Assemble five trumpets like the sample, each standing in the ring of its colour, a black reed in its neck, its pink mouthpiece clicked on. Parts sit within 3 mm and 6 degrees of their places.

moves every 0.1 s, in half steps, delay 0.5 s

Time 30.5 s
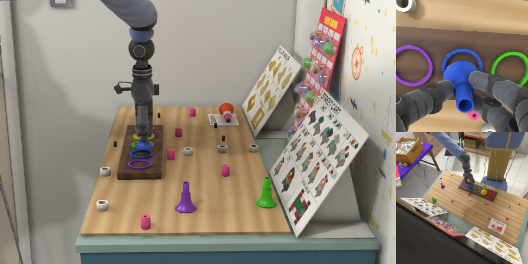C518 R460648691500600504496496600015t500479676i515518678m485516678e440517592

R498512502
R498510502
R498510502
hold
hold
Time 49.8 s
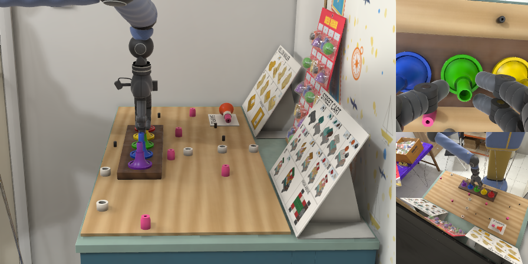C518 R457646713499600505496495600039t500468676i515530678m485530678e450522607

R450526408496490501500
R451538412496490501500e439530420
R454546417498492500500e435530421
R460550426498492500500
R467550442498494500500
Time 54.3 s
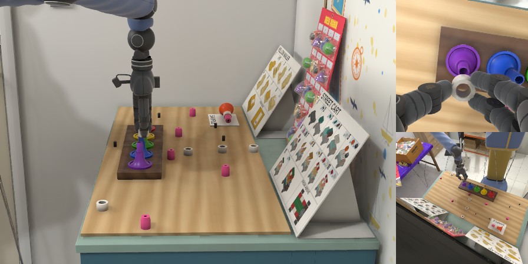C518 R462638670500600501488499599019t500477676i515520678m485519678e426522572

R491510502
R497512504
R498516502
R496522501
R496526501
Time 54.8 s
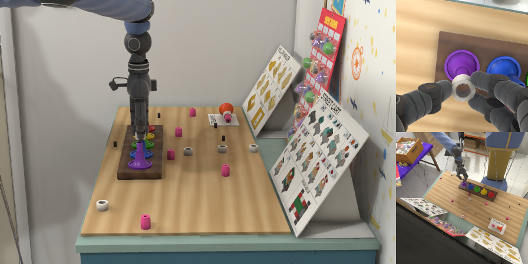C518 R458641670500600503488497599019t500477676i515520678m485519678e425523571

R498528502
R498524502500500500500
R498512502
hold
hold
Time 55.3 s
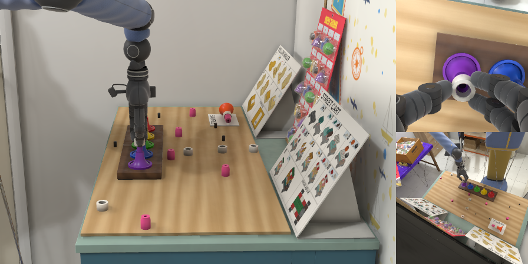C518 R458647670500600503488497599019t500477676i515520678m485519678e426526571

Rt500507498i500495498m500494498
R498496502t500502499i500498499m500498499
R498494502t500499500i500501500m500501500
R498490502t500498500i500502500m500502500
R498478502t500497500i500503500m500503500
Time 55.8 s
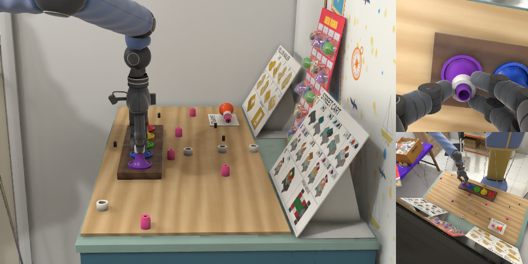C518 R458650670499600503488497599019t500477676i515520678m485519678e427528572

R496466499t500496500i500504500m500504500
R493458486500502500500t500489500i500512500m500513500e479482481
R487456467t500491500
R478472438500502500500
R470494416500504500500
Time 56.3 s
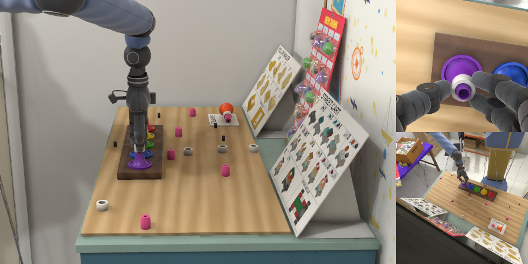C518 R458648670499600503488497599024t500475676i515522678m485521678e426527571

R468514408
R470524410498504502500
R471528412e422528443
R471528414498504500500e416526444
R467528411e411530447
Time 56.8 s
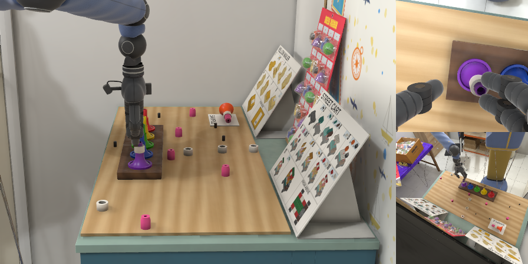C518 R454641657500600503490497599047t500465676i515533678m485534678e414526559

R466528409498504500500
R468530410498504500500
R469528414498504500500
R473526423498504500500
R479522434
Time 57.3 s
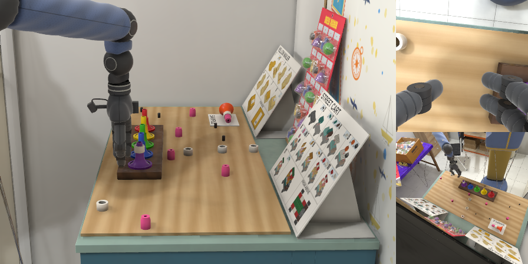C518 R447649633499600503493497600047t500464676i515534678m485534678e392534543

R484520452
R488518469498502500500
R493510486
R496500497
hold
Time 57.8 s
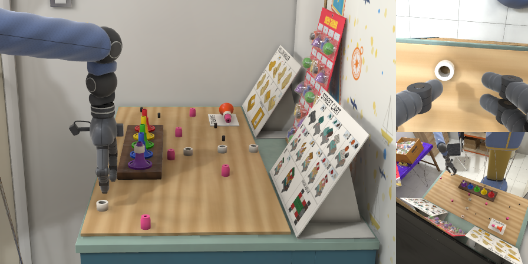C518 R440657610499600503496497600047t500464676i515534678m485534678e370541533

hold
R499508504t500504500i500496500m500495500
R501520504500498498500t500505500i500495500m500494500
R502526502t500505500
R500524502t500505500i500495500m500494500
R497518504t500505500i500495500m500494500
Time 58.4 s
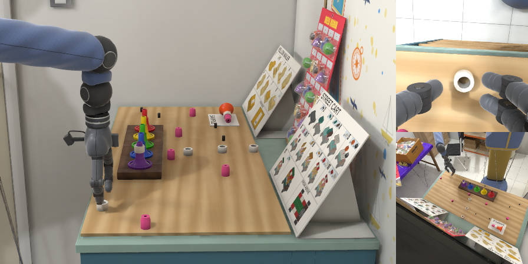C518 R439660606500600502497498600047t500464676i515534678m485534678e366542532

R497512504t500505500i500495500m500494500
R496504501t500505500i500495500m500494500
Rt500505500i500495500m500494500
Rt500504500i500495500m500494500
R500498502t500499500i500495500m500499499
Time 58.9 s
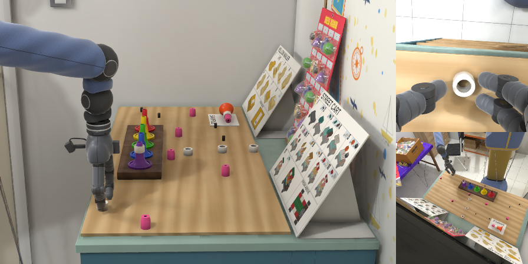C518 R439666606500600502496498600033t500471676i515528678m485527678e369542533

R500498502t500502500i500499500m500497499
Rt500506498i500498499m500495498
R498494502t500509497i500497498m500494498
R497482504
R498468508i500495498m500493498
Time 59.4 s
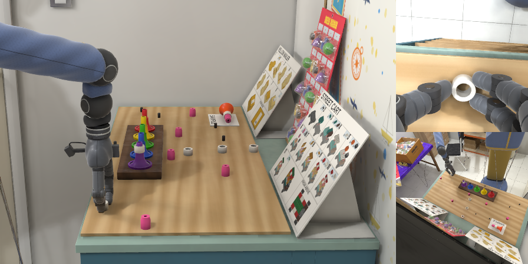C518 R439667606500600502496498600022t500477677i515521678m485520679e369542533

R504460527
R511458553
R519456577
R524456593
R524456599
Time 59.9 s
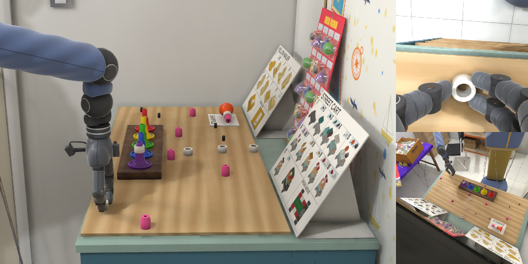C518 R439665607500600502496498600020t500478676i515520678m485520678e368542533

R522456601
R522456599e591454554
R522456599
R527450606
R525456607
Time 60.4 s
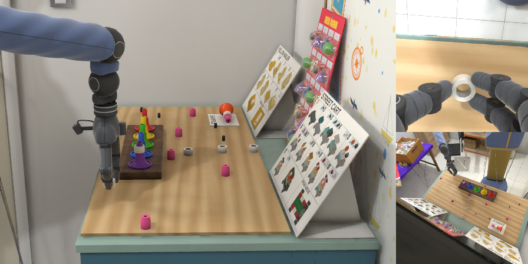C518 R444654624500600502496498600020t500478676i515520677m485519678e387538540

R523468603t500509498m500493498e583470572
R524476603e582470578
R525480603i500494499e577478579
R525484603t500508497m500492498e572484578
R521488594e562488576
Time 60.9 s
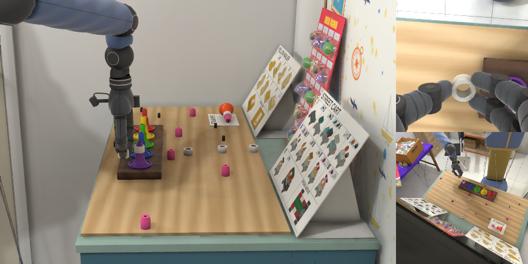C518 R451643651501600501496499600020t500478676i515520677m485519678e412527557

R518488581e550474572
R513492564e537466559
R509496547i500494498m500492497e526478544
R504502527t500509497m500491497e514494523
R501502515e505502507
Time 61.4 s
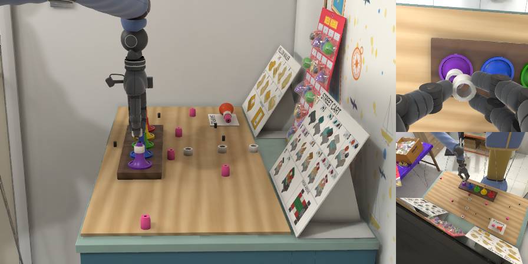C518 R458638678500600501496499600019t500478677i515520678m485520679e433520580

Ri500493498e500506500
R498498502500500500500
hold
hold
R483504503498500498500
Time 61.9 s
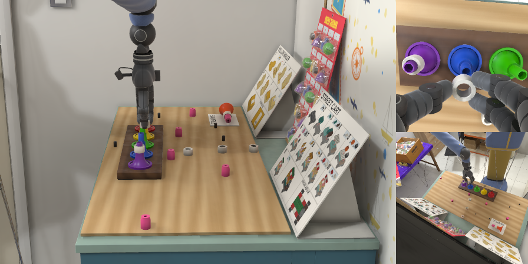C518 R461638691500600501496499600019t500478677i515520678m485519679e440514592

R473514503
R477516503498500498500
R491512502
R498512502
R498516502
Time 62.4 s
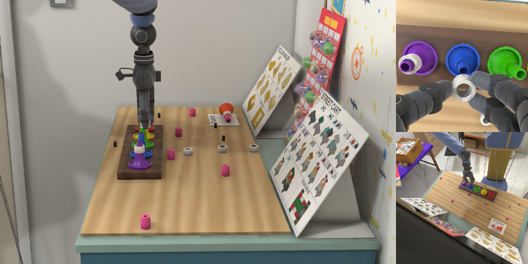C518 R460639692501600501496499600019t500478677i515520678m485519679e440515592

R498522502
R498526502
R498526502
R498524502
R498514502
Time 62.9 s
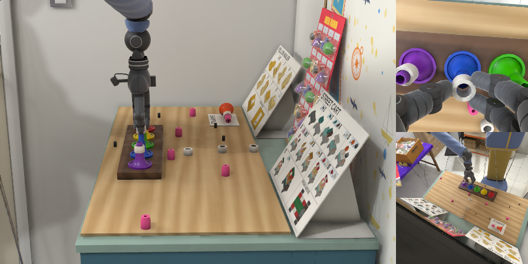C518 R457644692501600500496500600019t500478677i515520678m485519679e441517593

hold
hold
R496496501t500507497i500495498m500494498
Rt500502499i500498499m500498499
R498494502t500499500i500501500m500501500
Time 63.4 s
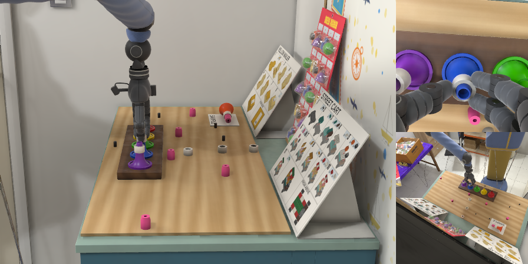C518 R458650692501600500496500600019t500478677i515520678m485519679e442522594

R498490502t500498500i500502500m500502500
R498480502t500497500i500503500m500503500
R500468502t500496500i500504500m500504500e493484492
R512456509t500489500i500511500m500512500e496474499
R529454516i500511500m500512500e502474511
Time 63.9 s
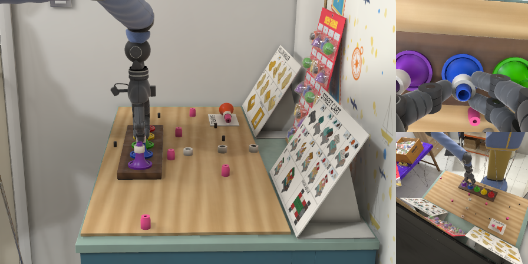C518 R457650692501600500496500600021t500477677i515521678m485520679e442521594

R553472529e514490523
R573494540m500503499e524498540
R577522541502500502500i500501500e530514551
R573538540e530522551
R570548537
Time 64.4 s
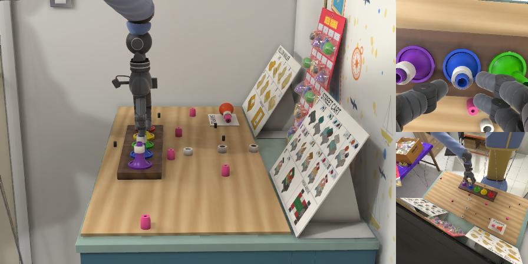C518 R461642693502600501496499600042t500466677i515531678m485531679e442516594

R568548535
R561544531
R552540527
R535532519
R521524515e510516520
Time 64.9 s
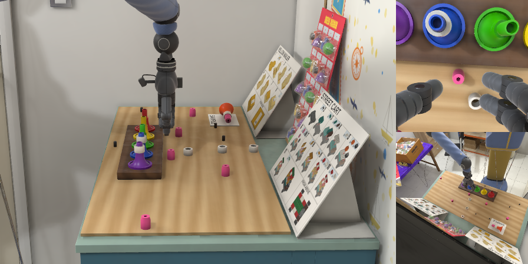C518 R481648703499600501496499600047t500464677i515534678m485534678e450519608

R509514506
hold
hold
hold
R497508505502502500500t500505500i500496500m500496500
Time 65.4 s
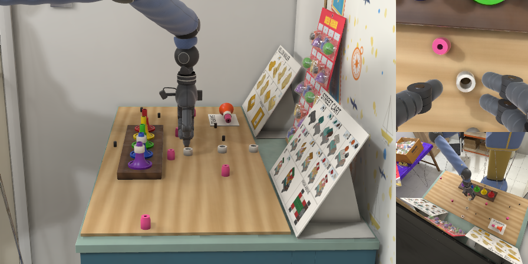C518 R493659710500600501496499600047t500464677i515534678m485534678e455525618

R499520506i500495500
R499526504t500505500i500495500m500496500
R497526504t500505500i500495500m500496500
R496520501t500505500i500495500m500496500
R498512502t500505500i500495500m500496500
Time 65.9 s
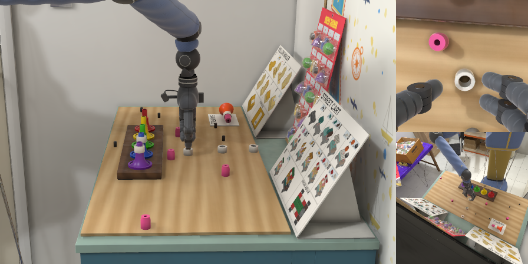C518 R494660710500600502497498600045t500465677i515533678m485533678e455526619

R498504502t500505500i500495500m500496500
Rt500505500i500495500m500496500
Rt500505500i500495500m500496500
Rt500505500i500499500m500496500
Rt500500499m500496501
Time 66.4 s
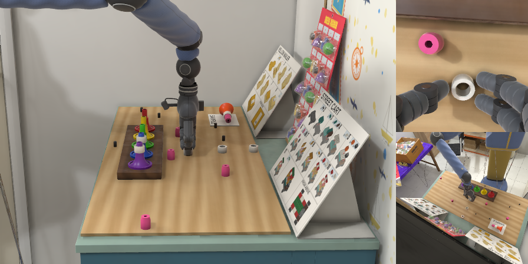C518 R494667710500600502497498600030t500474677i515525678m485527678e455531620

Rt500503499i500497499m500499500
R498496502t500506498i500494498m500497499
R498484502t500509497i500493498m500496498
R494468501e498482500
R481450502i500493498m500495498
